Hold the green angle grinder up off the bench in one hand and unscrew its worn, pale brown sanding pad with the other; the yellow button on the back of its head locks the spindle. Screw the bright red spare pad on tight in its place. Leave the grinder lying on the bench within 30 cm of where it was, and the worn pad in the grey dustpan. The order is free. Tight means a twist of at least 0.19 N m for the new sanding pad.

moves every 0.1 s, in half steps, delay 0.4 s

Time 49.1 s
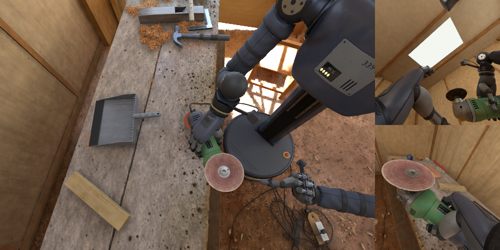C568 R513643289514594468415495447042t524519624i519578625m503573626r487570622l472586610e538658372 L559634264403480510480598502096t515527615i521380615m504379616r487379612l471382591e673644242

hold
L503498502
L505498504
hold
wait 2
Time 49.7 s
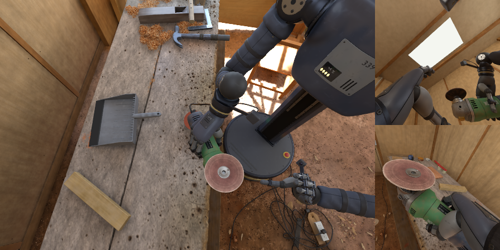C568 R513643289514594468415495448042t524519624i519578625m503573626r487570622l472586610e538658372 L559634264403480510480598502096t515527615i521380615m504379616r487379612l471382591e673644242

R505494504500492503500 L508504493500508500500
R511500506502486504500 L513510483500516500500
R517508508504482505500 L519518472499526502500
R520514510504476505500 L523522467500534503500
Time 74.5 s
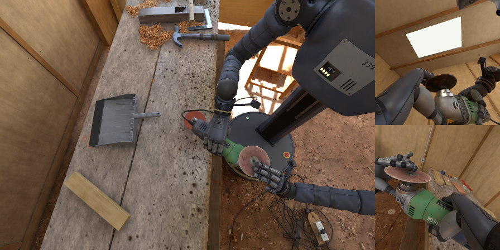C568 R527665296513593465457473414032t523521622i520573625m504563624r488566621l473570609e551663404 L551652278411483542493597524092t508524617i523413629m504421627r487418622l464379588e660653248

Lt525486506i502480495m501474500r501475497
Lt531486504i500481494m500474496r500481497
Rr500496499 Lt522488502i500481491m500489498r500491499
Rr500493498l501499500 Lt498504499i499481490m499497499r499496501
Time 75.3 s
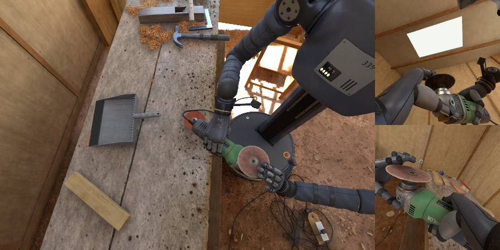C568 R527665296513592462455471415032t523522622i520574625m504564624r488565621l472569609e552663404 L551653278411482542493596526096t541510622i524384620m504387625r487389619l464379588e660653249

Rr500498499
Rr500494498
Lt500501500i500498498
R502490501r500500501 L502502501496498502500t491498500i496513507m500492493r500492494l508506506
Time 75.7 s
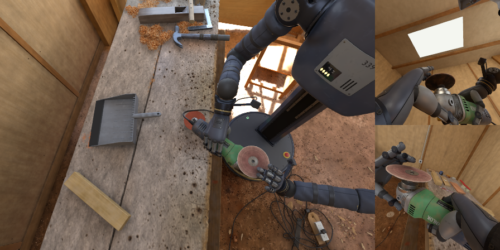C568 R527665296513591462455471416032t523522622i520574625m504564624r488567621l473570609e552663404 L551653278411482542493596527096t526523619i525367609m504390626r487390621l464379588e660653249

R500490500497496498500r500505502 L504508501491496506500t492503497i496508504m500490491l508504504
L506508502487496507500t494503497i497505502m500491493r500491494
R497492500496496495500 L503502502487494507500t496503497i500497497
R500492500496496495500 L503496502487494507500i501496495
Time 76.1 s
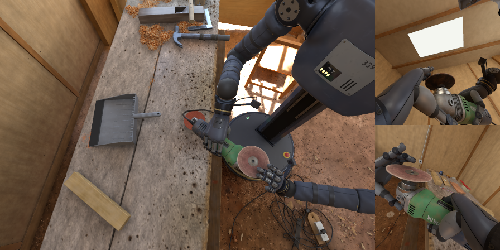C568 R527665296513591462455471416031t523522622i520574625m504564624r488562620l473569609e552663404 L551653278411482541493596527096t525523618i525371611m504390625r487390621l464379589e660654249

R500490500495494496500r500498499 L504494501487494510500t498500499i501495494
L504494501490496507500i500498497e493496492
R499490502 L503498502495498504500i500501500
hold
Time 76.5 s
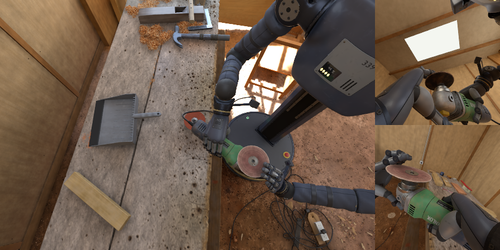C568 R527665295516590460456471415031t523522622i520574625m504564624r488567622l473569609e551663404 L551654278410481540487598518096t516526615i521382618m504380617r487380614l471383593e659654249

hold
hold
L502498501
hold
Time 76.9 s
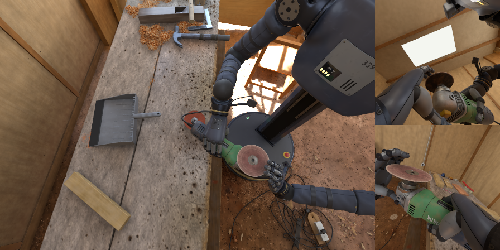C568 R527665295517590459457470415031t523522622i520574625m504563624r488565621l473569609e551662405 L552653278410479539482598511096t515526615i521379615m504380617r487380614l471383593e658653249

R505488504
hold
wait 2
R500490503t498550475r500499500l501498500
hold
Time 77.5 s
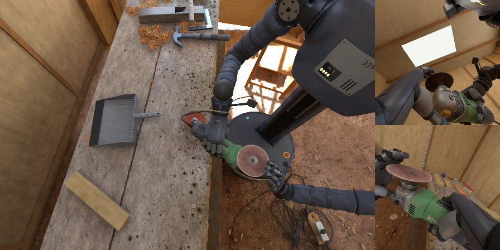C568 R527665295517590459457470415031t523522622i520574625m504563624r488565621l473569609e551663405 L552653278410479539482598511096t515526615i521380615m504380617r487380614l471383593e658653249

hold
Rr500502501 Lt504502501i503492496m500510505r500512506l492496496
Lt505492506m500515504r499517506
Rr500503501 Lt505483509i503493496m500516504r499517505
Lt497480508i501495497m500515503r500517504
Lt496481505i500495497m500513503r501517502
Rt497550475r500499499 Lt494486502m500513503r501516501
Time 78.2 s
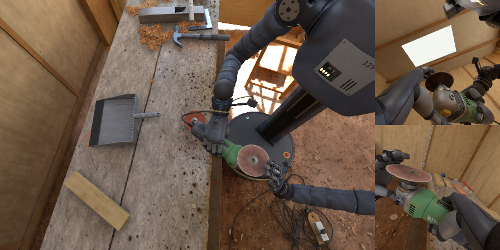C568 R527665295517590459457470415031t523522622i520574625m504563624r488566621l473569609e551663405 L552653278410479539482598511096t518526617i523374613m504388621r487390618l466380590e658653249

Lt494489501i500498499m500513502r501517501
Rr500497499l502498500 Lt496491501m500514501r501517500
Rr500496499 Lt497490501m500516499r502517500
R502488501498498499500t500550474l500498500 Lm500517498r503517499
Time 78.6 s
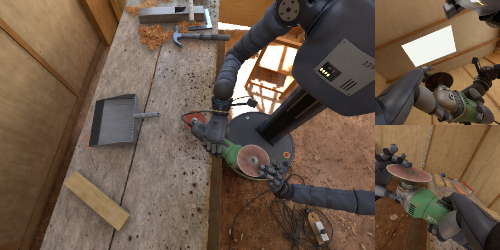C568 R527665295517590459457470415031t523522622i520574625m504563624r488567622l473569609e551663405 L552653278410479539482598511096t517509623i524368609m504404624r487404621l464379589e658653249

Rr500502500 Lt496487502m500517498r503517499
R502486501498498499500r500505501 Lt494486502m500517497r503517498
R502484504 L502502504500498497500t492485502r502517498
R504484505498502499500r500496499 L503502510498480496500t490484502m501517497
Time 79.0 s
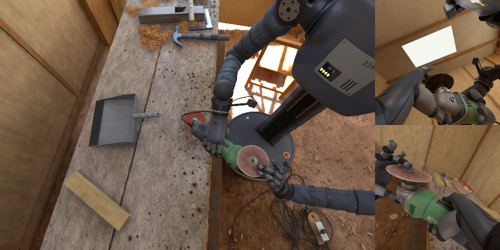C568 R527666295517590460457470415031t523522622i520574625m504563624r488563620l473569609e551663405 L552653278410478538481598512096t516513621i524367608m504412625r487411622l464379589e658653249

R507486508497506498500 L506504515497458498500t489484502r501517498
R511486511498510496500r500493498 L506502522496436499500t487483502m501516498r500516498
R512484514500514497500r500503501 L502502527496422499500t486483501m501515498r500516498
R513484515500514497500r500506502 L499502527494414498500t486483501m502515498r500516498
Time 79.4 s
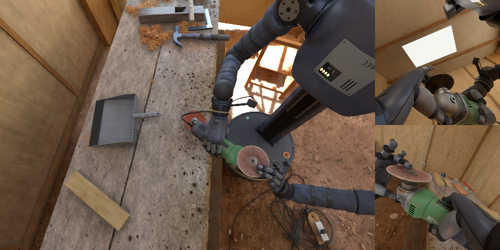C568 R527666295517590460457470415031t523522622i520574625m504563624r488567621l473569609e551663405 L552653278408479533482598510096t516514621i524367608m503414625r488413621l464379589e660654250

R515486514498514496500 L495504526494414498500m502514499e497544636
R513486513498514496500r500501500 L492504524494416498500t490483501r502516499e474536636
R511486511500514497500t500551474r500496499 L488504519495422496500t492483502r503516499e459526630
R511486509498512499500 L489504514495436496500t494484502m501515498r504516498e454514606
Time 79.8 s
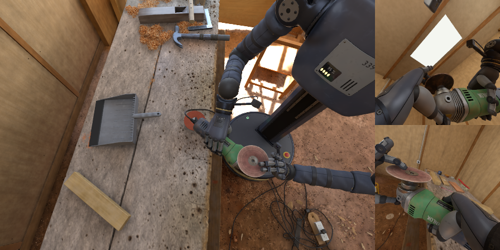C568 R529665297513590459449471419031t523522622i520574625m504563624r488565621l473569609e557664405 L552652281404479482480598497096t510514621i524367608m504414625r486414621l464379589e667664271

R510486507497508498500 L492504514497452498500t496484502m501516497r504517498e457504576
R506484505r500504501 L496504509498472499500t498484502m501517497r504517498
Lt499485503m500517497
Lt501485503m499517497
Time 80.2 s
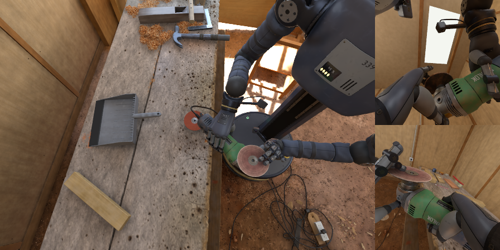C568 R530665299508591458441471425031t523522622i520574625m504563624r488564621l472570609e564666405 L551652283428479434486598484096t508514621i524367608m505413626r487413622l464379589e660669297

Rr500498499 Lt501485503r501517498
Rr500494498 Lt502485503m498517497r500517498
R506484502497500498500 Lt502485503r499517498
Rr500499500 Lt504497502m499504500r500504500
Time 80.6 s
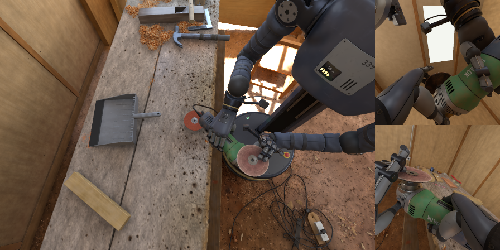C568 R530665300508591458440471426032t523522622i520574625m504563624r488567621l472570609e565666405 L551653283436478426488598482096t510515621i524367608m505413626r489413622l464379589e656669302

Rr500505502 Lt511515494m501484500r501489500
Lt516517493m503482500r505483498
Lt514514492m505482499r507483497
Rr500500499 L502500501500500500500t500507496m502484497r508483495
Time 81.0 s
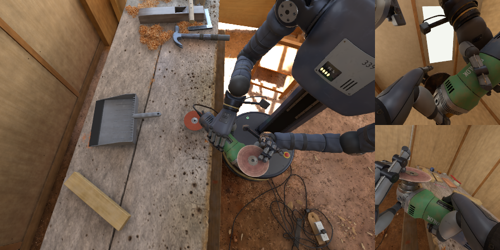C568 R531665300507591459440471426032t523522622i520574625m504563624r488562620l473570609e565666405 L551653283436478426488598481096t511515621i524367608m502413625r487414622l464379589e656669302

Lt492505497m499492499r500492499
Rr500496499 Lt491498501m497498500r495497501
Rr500494499 Lt495496502r494500502
Lt499495503r496500502
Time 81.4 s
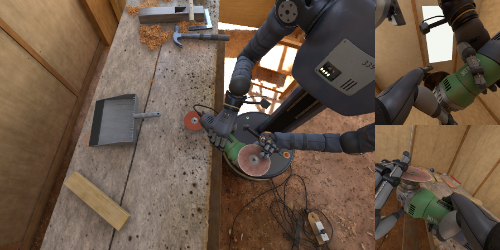C568 R531664299508590458440470426031t523522622i520574625m504563624r488567622l472570609e566666405 L551653283436479426489598482096t526530615i524367608m507392625r493394619l464379589e656669302

Rr500504501 Lr498500501
R502490501 Lt500497501
hold
Rr500499500
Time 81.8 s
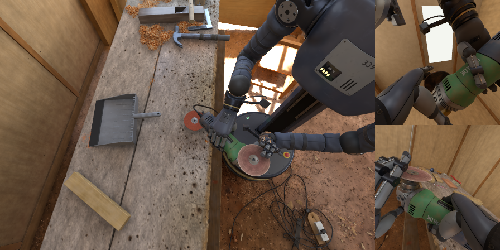C568 R531664300508590458440471426031t523523622i520574625m504563624r488561620l472570609e566666405 L551653283436479426489598482096t517526617i524367608m504390625r488389620l464379589e656669302

Rr500495499 L503498500500504500500t498495502i498514509m500499498r500499498l505507507
R499490502498496499500 L507498498502522501500t498500499i497513507m500491492r501492494l508504504
R494490498498492499500r500503500 L512498491503544500500t497503497i497510505r500491494
R492490494500486500500 L514498485504568498500i498503500r500492495
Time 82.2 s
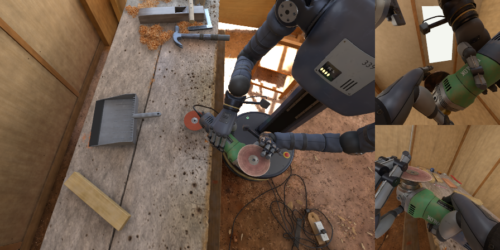C568 R531665299508590458440471426031t523523622i520574625m504563624r488567621l472570609e566666405 L551653283436479426489598482096t518523618i524367608m504390625r487390621l464379589e656669302

R492490491499484502500 L513498480506586499500t499503497
R489490489499482502500r500495499l502498500 L511498476506594499500
R489490489500482500500 L505498474506594499500
R487490490498482499500r500494498 L499500474504594501500
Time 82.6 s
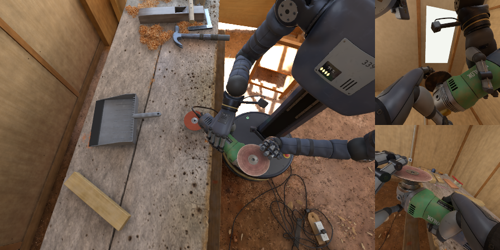C568 R530665299511590458444471423031t524523622i520574625m504563624r488566621l472569609e561665405 L551653282416481449485598488096t515524616i521380616m504381617r487382615l471384593e664668288

R489490491498482499500r500505501l501497500 L495500476504594501500e440442381
R490492490499482502500 L491498478503594500500
R490492490499482502500 L487498480503594500500
R492490491500482500500r500495499l501499500 L485498483503592500500
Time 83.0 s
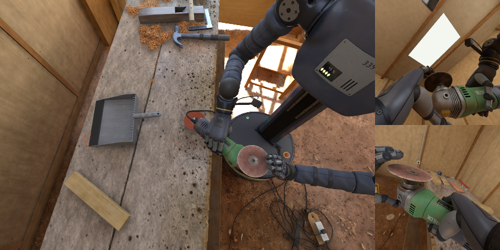C568 R528665296516590459454470416031t524523622i520574625m504563624r488562620l473569609e553663405 L552653279403482515482598504096t515525615i521381616m504381617r487380614l471384593e664657256

R492488491500482500500 L484498488503588500500
R493488492498486499500 L485498493503572500500
R494488495498490499500t498550475r500505501l500498500 L488498496502554501500
R498488499499492502500 L496498499500532500500
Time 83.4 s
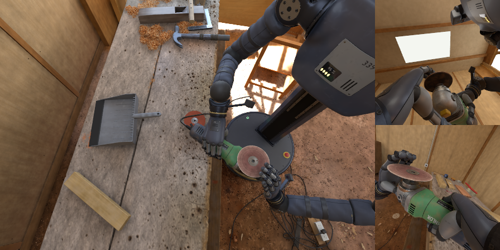C568 R526665293520590461465470411031t524523622i520574625m504563624r488567621l473569609e545660404 L550653277435480573489598517096t515525615i521381616m504381617r487380614l471384593e643648242

hold
R502488501500498500500r500496499l501499500
Rr501493498l501500500
hold
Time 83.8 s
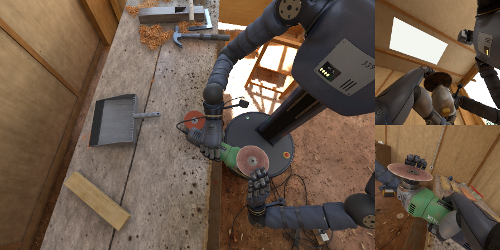C568 R525665291523590463471469409031t524523622i520574625m504563624r488566621l472569609e542659402 L549653276470479593497598521096t515525615i521381616m504381617r487380614l471384593e623645245

Rr500503501l501498500 Lt504502502i503494498m500508506r500510506l492496496
Rt498549475r499507502l501497500 Lt505493506i503492497m500514505r499517506
Lt504483508i503492496m500515504r499517505
Rr500499500l501498500 Lt498477507i502492495m500517503r500517504
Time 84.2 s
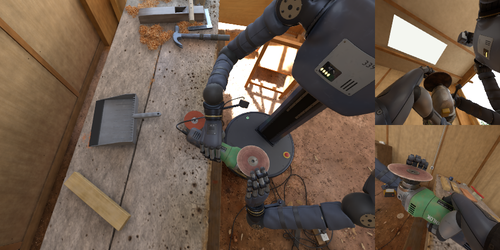C568 R525665291523590463471469409031t524523622i520574625m504564624r488561620l473569609e542659402 L549653276471479593497598521096t515525615i521381616m504381617r487380614l471384593e623645245

Rr501493498l501500500 Lt497479505m500514503r501517502
Lt494488501m500513502r501516501
Rr500502500l501499500 Lt496492500m500513501r501517501
Rr499506502l501497500 Lt498493501m500515501r501517500
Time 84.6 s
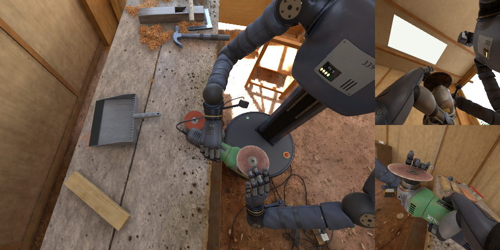C568 R525665291523590462471469409031t524523622i520574625m504563624r487567621l473568609e542659402 L549653276470479593497598521096t519512623i524371611m504397622r487399620l464380589e623645245

Lm500515500r501517500
Rt499550475r500499500l500498500 Lt498490502m501516499r501517499
R500486503 Lt496489502m501516498r501517499
Lt494487502m501517497r501517499
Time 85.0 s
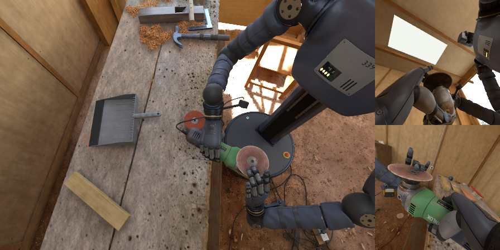C568 R525666291523590463471470409031t524523622i520574625m504563624r488565621l473569609e542659402 L549653276470479593497598521096t516511622i525367609m504408625r487407621l464380589e623645245

Rr500501500l500499500 Lt492486502m500517497r501517498
L504502505498492499500t490485502
R504484505498502499500 L508502506498474499500t488485502r501517498
R508484509498506499500r500499500l500499500 L514502508497452498500t486484502m500515498
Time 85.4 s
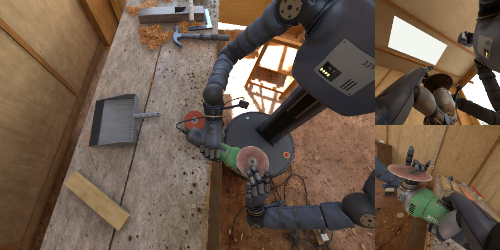C568 R525666292522590463471470409031t524523622i519574625m504563624r488564621l473569609e542659402 L549653276470479593496598521096t516515621i525367609m504413625r487412621l464380589e623645245

R511484511498510499500r500497499 L519502512497434498500t485483501r502516498e608512484
R511484511500512497500 L518502516496424499500t486483501m500514499
R510486513500512497500r500501500l500497500 L514502518496422499500t490483502r503516498
R509486514498512496500 L513502520497422498500t493484502m501513500
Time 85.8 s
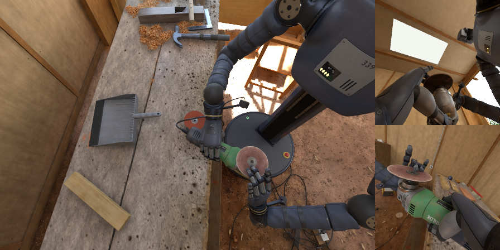C568 R525666292521590463469470410031t524523622i519574625m504563624r488566621l473569609e543660403 L549653277453480586493598519096t512515621i525367609m504414625r487413621l464380589e633646242

R511488516498514496500 L510502520497420498500t497485503
R512486514498514499500r500499500l500498500 L509502522494420498500t501485503m501514499
R510486513498514499500 L506502522494420498500t505486504m500515498r501516498
R509484512498514499500 L502502524497422498500t507487504m500516497r500516498e533550608
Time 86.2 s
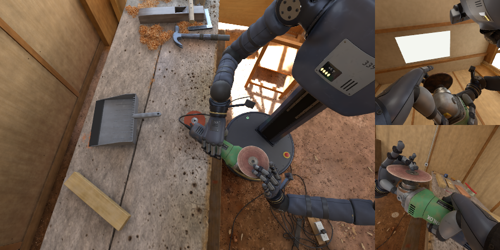C568 R526665294517591461461470413031t524523622i520574625m504563624r488565621l472570609e548661405 L550653278414482548485598511096t506514620i525367609m504414625r488413621l464380589e655651245

R509484512500514497500t500550474r500501500l501497500 L499502524497422498500t508487504m499516497e515548622
R510486510498516496500 L497502523497422498500t508487504m499516497r499516498e496544633
R513486510497516498500 L494502521498424499500t508486503m500516496e478536637
R512486507497514498500r500499500 L493504520501434498500e465524624
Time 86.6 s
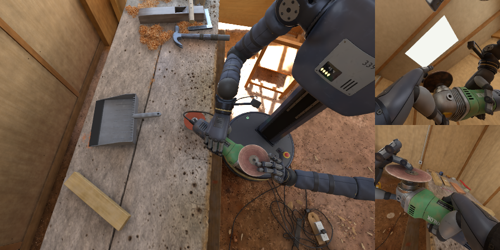C568 R528665297513591460453470417031t522522622i520574625m504563624r488564621l472570609e554663406 L551652280402483494483599498096t510515621i525367609m504414626r488415621l464380589e666661264

R512486504497512498500r500497500 L492502517501446498500r502514498
R512488501497508498500 L495502514501464498500t504487503m502516497r503513498
Rr500503501 L499502512503484500500t500486503r505513498
Lt497486503m503516498r505512498
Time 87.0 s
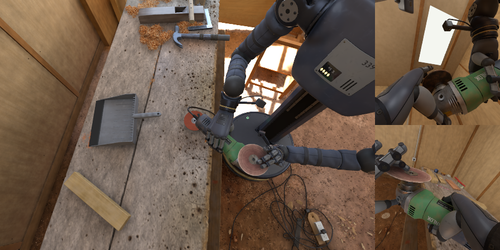C568 R529665299509591460445471422031t522522622i520573625m504563624r488565621l473571609e560665406 L550653281419483444488598487096t515515621i525367609m503415625r486416622l464380589e663668290

Lt494485503m503515498r505512498
R507486498 L498504509t492485502m503515498
Rr500498499 Lt490484502r502512498
Lt489484502r499513499
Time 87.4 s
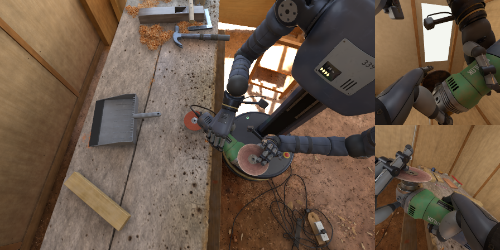C568 R530665300507591460442471424031t522522622i520573625m504563624r488566621l472571609e562665406 L550652281429483432490598485096t517515621i525367609m504415625r488416622l464380589e660669299

Lt490487502m500514498r499512499
L500504507500500497500t497495501m500506499r500505500
Lt502501500m501500500r502500500
R502486497498498499500 L505504504501518498500t503502499i500498498m501498500r502498500l499498498
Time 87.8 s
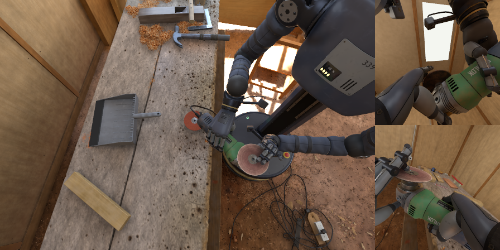C568 R530665300508591459442471424031t522522622i520573625m504563624r488565621l472570609e562665406 L550652281429483432489598486096t514515621i525367609m506414625r490414621l464380589e660669299

R499486494497494498500 L508504499506542499500t503503498i500497497m501498500r502498500l499498497
R497488490498488499500 L511502489507564500500t502503498i500496496m500499500r501498500
R496488489497484500500 L513502483509580502500t501507496i499497496m500485499r500485500l503498498
R493490490497482498500 L510504477509590502500t500512493i498501498m499469491r499474493l504497496
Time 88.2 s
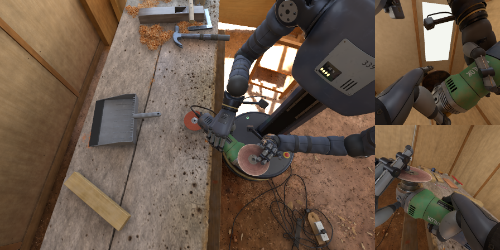C568 R530665299508591459442471424031t522523622i520574625m504563624r488565621l472570609e562665406 L550653282426483435489599487096t513518620i525367608m505410626r489410621l463379588e661669297

R489490491497482498500 L505502476507592500500t498508495i497507503m498470489r498472491l504496496e492444343
R486490492498482499500 L500500477507590500500t500502498i498512507m499483492r498481491l503498497e466440360
R489490491498482499500 L496500479507590500500t501497501i498510506m499497497r498493496
R492490491497482500500 L493500482506590502500i499507505m500503501r499500499
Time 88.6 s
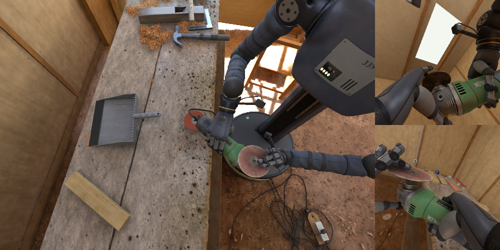C568 R529665297513590459450470418031t524523622i520574625m504563624r488565621l473569609e555663406 L551653280402485484485599501096t515525616i524366607m505395624r490395621l466377586e667663270

R493492490497482500500 L489500484506590502500r500502501l501499499
R493490490498482499500 L487500487506588502500i500502501l501500500
R492490491498484499500e465484493 L483500492503584502500l501502502
R493490492498486499500e471486495 L485500496503570502500l501504505
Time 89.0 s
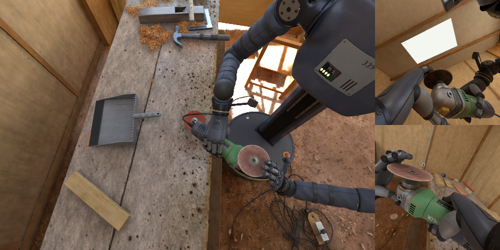C568 R527665294518590460461469413031t524523622i520574625m504563624r488565621l472569609e548661405 L550654278414483547489598515096t515526615i521379614m504379616r488378613l468375584e656651246

R496490495499488502500e476490495 L490498500503554502500l501503504
R498488499499492502500e485494496 L497498500500532503500l501503504
Re490496500 L502498501499512502500l502505506
hold
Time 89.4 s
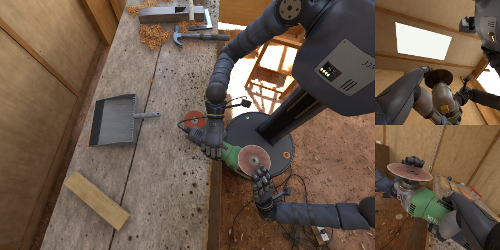C568 R525665291523589461471469410031t524523622i520574625m504563624r488565621l472569609e542658404 L548654277456480588498598522096t515525615i521381615m504380617r488379613l470377585e630646243

R502488501
hold
L503498500
L505494496497498500500
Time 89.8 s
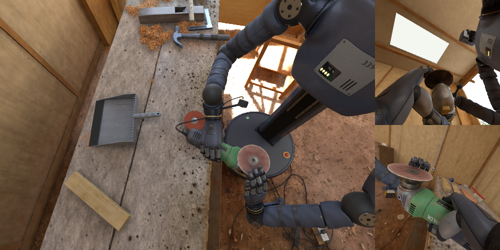C568 R525665291524589462473468409030t524523622i520574625m504563624r488565621l472569609e540658403 L548654277470479593500597522096t515525615i521381615m504380617r488379613l471382592e623645245

L508490493
hold
hold
hold
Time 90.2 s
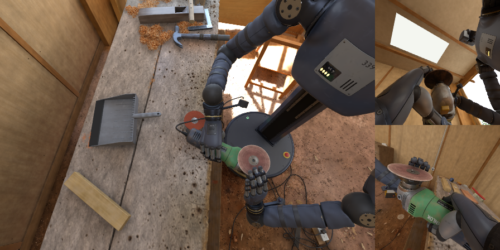C568 R525665291524589462473468409030t524523622i520574625m504563624r488565621l472569609e540658403 L548654277469480593500598522096t515525615i521381615m504380617r488379613l472383592e624645244

Lt504504501i502499501m500508506r499507506l492496496
Lt505495505i503493497m500514505r499517506
Lt503484508i503492496m500516504r499517506
Lt497477506i502490494m500517502r500517505
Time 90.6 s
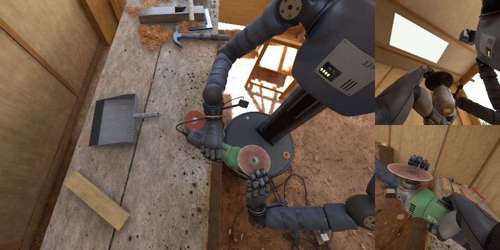C568 R525665291523589462473468409030t524523622i520574625m504563624r488565621l472569609e540658403 L549653276469480593500598521096t515525615i521381615m504380617r488379613l472383592e625645244

Lt496477505i501493495m500515502r500517503
Lt495485502i500495497m500513502r501517502
Lt498491502m500513502r501517501
L503498502498500499500t503492501m499514501r501517501
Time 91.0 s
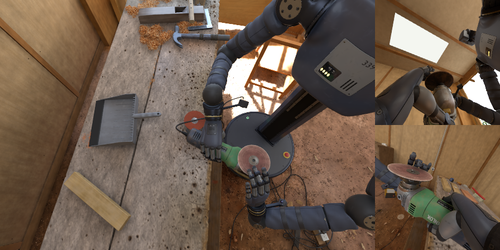C568 R525665291523589462473468409030t524523622i520574625m504563624r488565621l472569609e540658403 L549653276469480593500598521096t519513622i524372612m504398623r487397621l464379589e625645244

L503500502t505491502m499515500r501517500
Lt504490502m499516499r501517500
Lt500488503m500517498r501517499
Lt495487502m500517497r501517499
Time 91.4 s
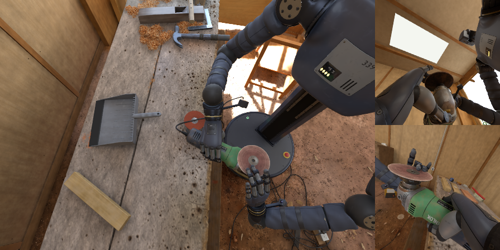C568 R525665291523589462473468409030t524523622i520574625m504563624r488565621l472569609e540658403 L549653276469480593500598521096t517510622i524367608m504406625r487405622l464379589e625645244

L503502502500496497500t491485503m501517497r502517499
R501482506498502499500 L508502503500480497500t488483502r502517499
R504484508498506499500 L514502505497460498500t485483502m502515498
R507484510498510499500 L520502507497440498500t484482502
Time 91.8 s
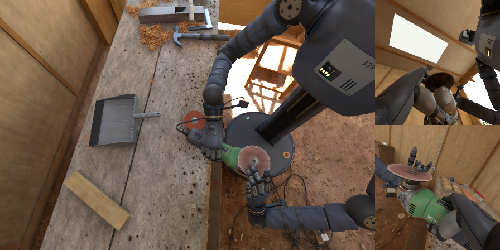C568 R525666291523590463473469409031t524523622i520574625m504563624r488565621l473569609e540658403 L549652276469480593499598521096t519515621i524367608m503412625r487411623l464379589e625645243

R510484513497512498500 L521502511497424498500m502515499e617516499
R510486513498514496500 L521502516497418498500t491482502m501514499
R509486514500514497500 L517502518494418498500t499483503m500514499
R509486514500514497500 L515502519494418498500t505484504m499514499
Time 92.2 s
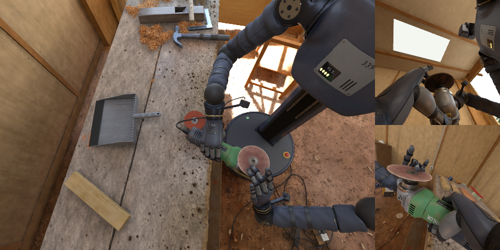C568 R525666292521590462469469410031t524523622i520574625m504563624r488565621l473569609e542659404 L550652277445481581495598519096t511515621i524367608m504413625r487412623l464379589e639647241

R509486514498514496500 L513502520495418496500t509485504m498515499r501515498
R507486513497516498500 L510502523497418498500t510485504r500515498
R507486513498516499500 L507502523497418498500t510485504m498516498r500514498
R507486513498516499500 L503504525497416498500m499517497e518550632
